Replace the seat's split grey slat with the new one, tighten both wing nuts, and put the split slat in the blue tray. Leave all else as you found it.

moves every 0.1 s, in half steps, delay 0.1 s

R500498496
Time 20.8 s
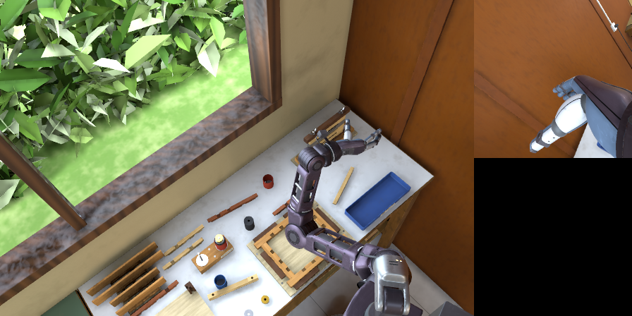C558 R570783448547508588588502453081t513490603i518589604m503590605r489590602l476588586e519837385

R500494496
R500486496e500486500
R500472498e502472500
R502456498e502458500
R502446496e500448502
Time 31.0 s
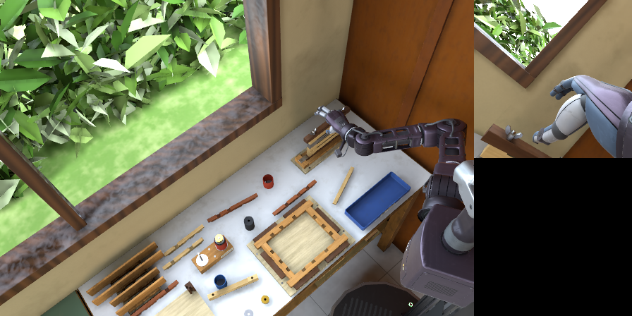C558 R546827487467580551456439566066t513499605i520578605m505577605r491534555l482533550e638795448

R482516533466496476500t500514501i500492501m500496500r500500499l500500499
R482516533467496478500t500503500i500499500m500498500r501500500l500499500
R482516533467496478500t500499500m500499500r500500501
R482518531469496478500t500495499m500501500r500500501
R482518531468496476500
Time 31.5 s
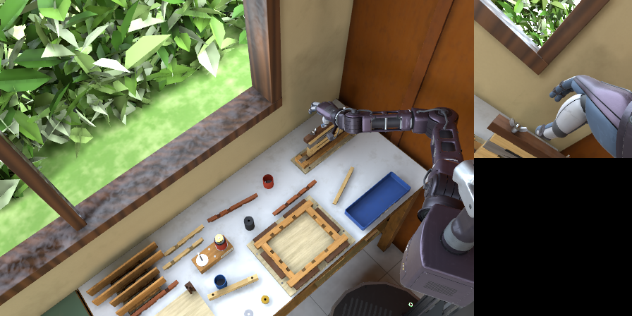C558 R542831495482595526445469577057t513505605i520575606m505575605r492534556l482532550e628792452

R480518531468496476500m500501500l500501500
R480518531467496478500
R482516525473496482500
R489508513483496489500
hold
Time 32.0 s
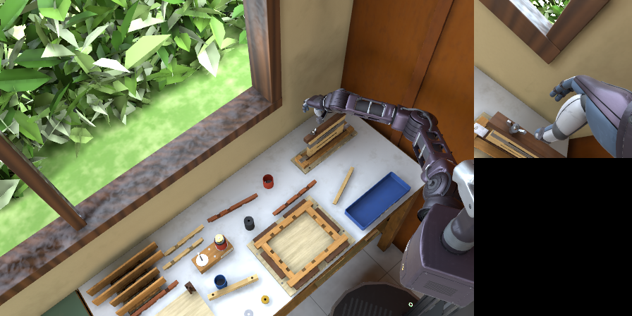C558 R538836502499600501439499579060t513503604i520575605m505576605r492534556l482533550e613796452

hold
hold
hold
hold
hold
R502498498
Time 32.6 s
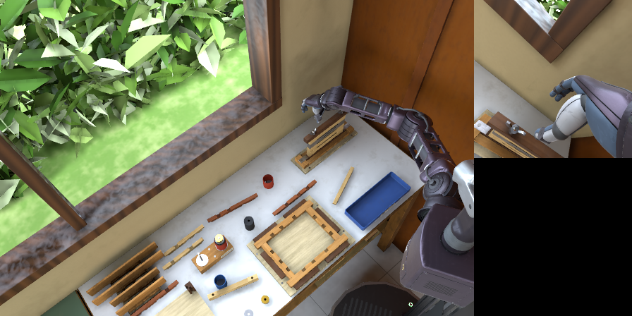C558 R538836502500600500439500579060t513503604i520575605m505576605r492534556l482533550e613796452

hold
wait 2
R501524482
R502548470
R502560472
R501550486
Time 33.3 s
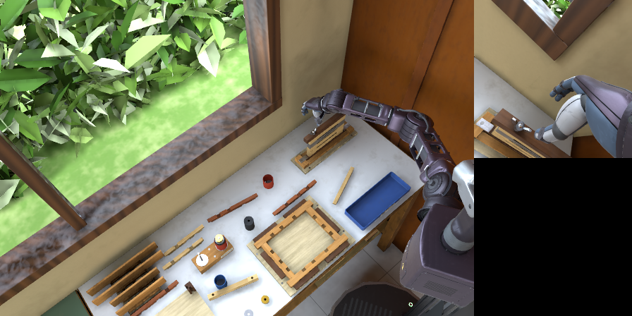C558 R539840500500600500439500579060t513503604i520576605m505576605r492534556l482533550e614797452

R494530502
R487512515
R483500519
R483498517
R487498513
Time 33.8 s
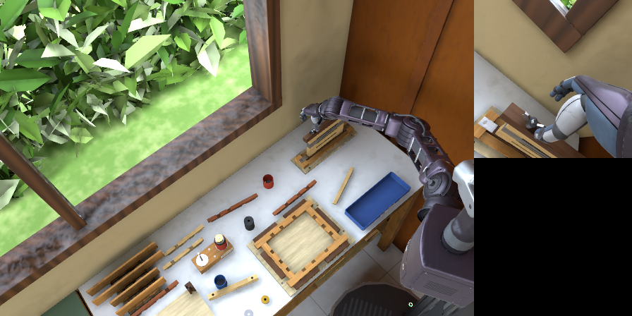C558 R537847501500600500439500579061t513502604i520576605m505576605r492534556l482533550e611801450

R489498511
R490498507t500505501
R494498504
Rt500507501
hold
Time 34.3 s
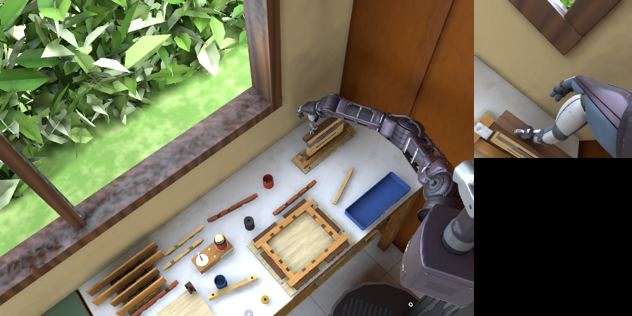C558 R535847503500600500439500579064t512499604i520576605m505576605r492534556l482533550e607801450

Rt501508501
Rt501509500
hold
Rt501508500
R494498502t501507500
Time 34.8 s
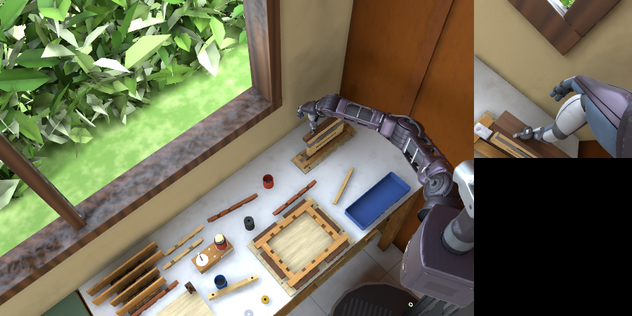C558 R535847503500600500439500579060t512503604i520576605m505576605r492534556l482533550e607801450

R488500505
R480500503
R474500498t501504501
R477498483
R486498467t502500500
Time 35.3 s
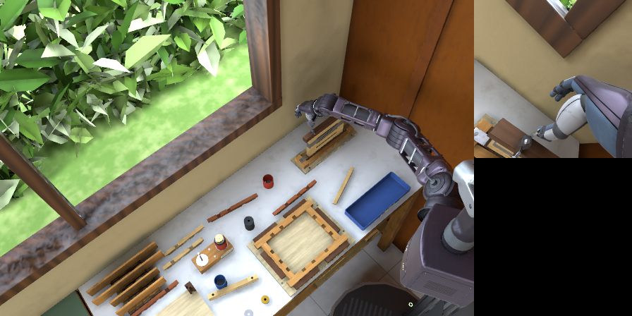C558 R531847504500600500439500579055t512508605i520576605m505576605r492534556l482533550e603802449

R496498462t500496500
R500498464t500495500
R502498468
R506498470
R514498473
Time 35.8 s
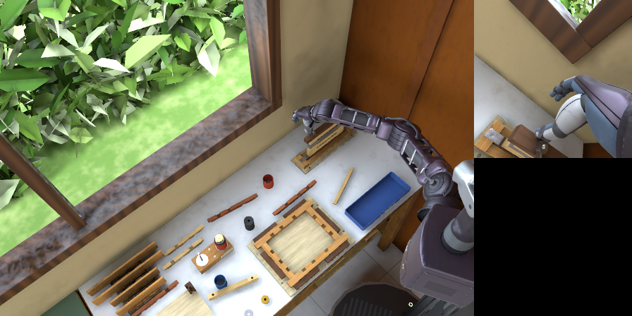C558 R530847497500600500439500579058t513504605i520576605m505576605r492534556l482533550e606803449

R523498479
R529498488
R530500496
R523500513t500499499
R514500527
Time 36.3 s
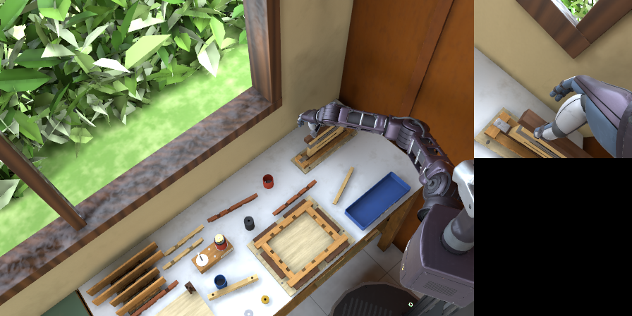C558 R535847493499600500439500579059t515504605i520576605m505576605r492534556l482533550e613801450

R508498536t496499499
R506498534
R502498532t494500500
R496498528
R486498525t494503500
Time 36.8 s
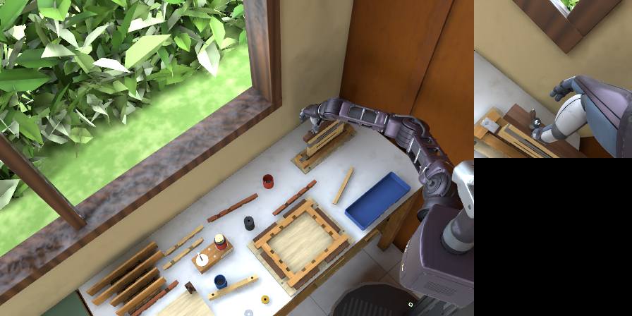C558 R537847500500600500439500579063t516500604i520576605m505576605r492534556l482533550e611801450

R475498520t495505500
R471498510t497506500
R468500498
R477498481t502506501
R486498467t504505501
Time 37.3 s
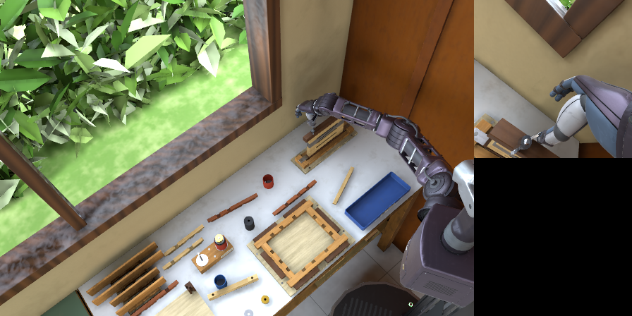C558 R532847504500600500439500579061t507502604i520576605m505576605r492534556l482533550e603802449

R494498460t505504501e516500501
R496500462t506501501
R498500466t507500501
R504500468t508498501
R514500471t507497500
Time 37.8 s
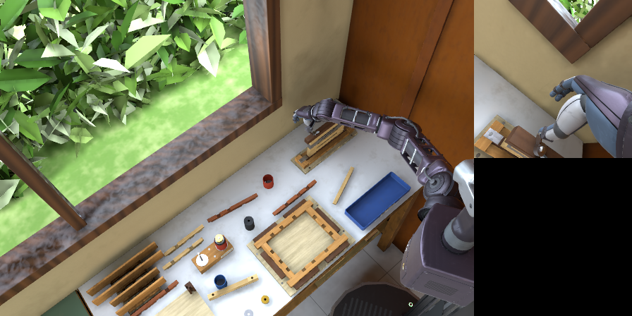C558 R530847497499600500439500579055t509507605i520576605m505576605r492534556l482533550e606802449

R525498476t505495500
R529498486t503494499
R532498496t501493499
R523498513t499493499
R516498527t497494499
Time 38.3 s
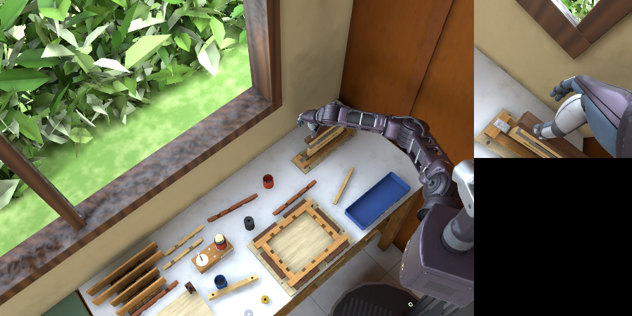C558 R535847494500600500439500579058t518505605i520576605m505576605r492534556l482533550e613801450

R508498534t495495499
R506498534t494497500
R502498532t492499500
R498498530t491501500
R488498527t491504500
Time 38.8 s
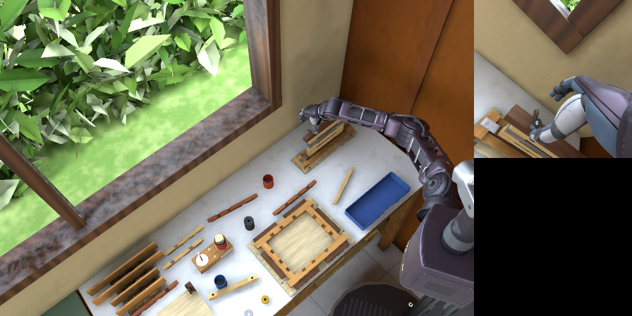C558 R537847500500600499439500579065t518498604i520576605m505576605r492534556l482533550e611800450

R477498519t493505500
R471498510t495506500
R468498500t498506500
R477496483t501507501
R486498467t503506501
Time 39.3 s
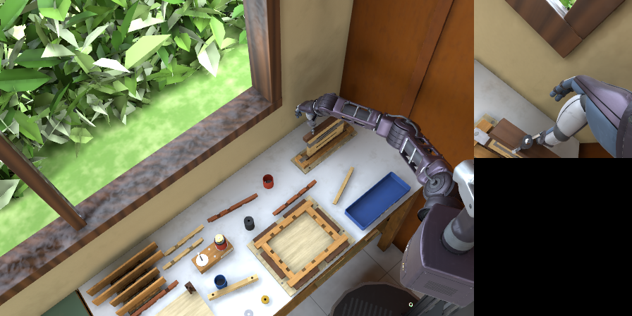C558 R532847504500600500439500579062t507501604i520576605m505576605r492534556l482533550e603801449

R494498460t505505501
R496498462t506503501
R498498464t507501501
R504500466t508499501
R514500471t508498500
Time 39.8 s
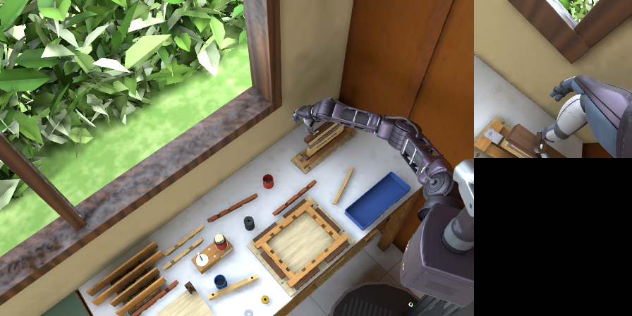C558 R530847497499600500438500579055t508507605i520576605m505576605r492534556l482533550e606802449

R523500477t507496500
R529498486t505494499
R532500496t502493499
R525498512t499492499
R514498527t497493500
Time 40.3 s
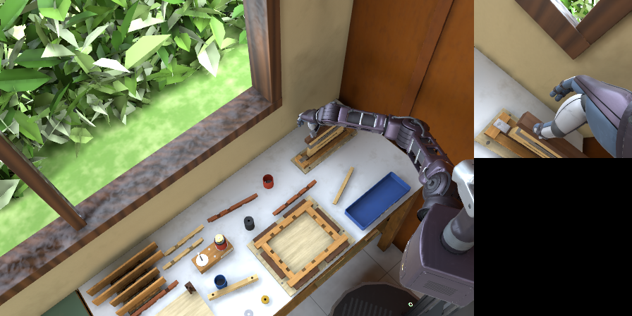C558 R535847494500600500439500579057t519506604i520575605m505576605r492534556l482533550e613801450

R508498534t495494500
R508498534t494496500
R504498532t492499500
R496498530t491501500
R486498527t491503500
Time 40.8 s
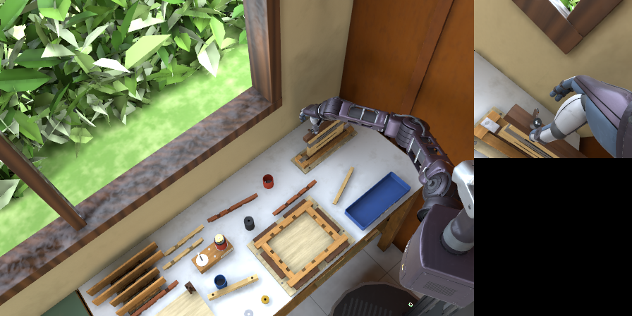C558 R537847500500600499439500579065t518498604i520576605m505576605r492534556l482533550e611800450

R477498519t493506500
R471498510t495507500
R468498498t498508500
R477498483t501508500
R486498467t503507500
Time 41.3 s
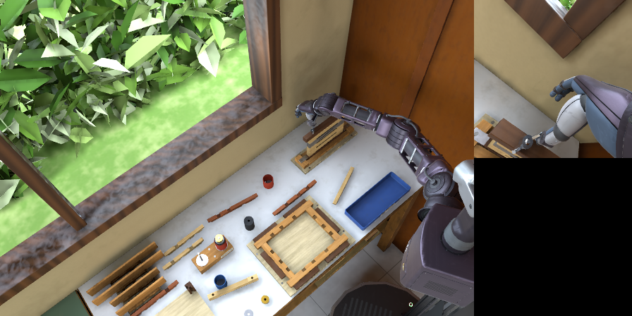C558 R532847504500600500439500579063t507500604i520576605m505576605r492534556l482533550e604801449

R494498462t505505501
R496498462t506503501
R498498464t507501501
R504500466t508499501
R512500471t509498501
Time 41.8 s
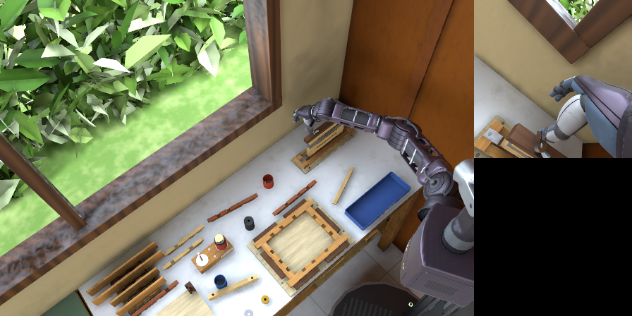C558 R530847498500600500439500579055t507508604i520576605m505576605r492534556l482533550e606802449

R521500479t507496500
R527498490t505494500e531486508
R528498498t502493500
R527498508t500492500
R523498515t497493499
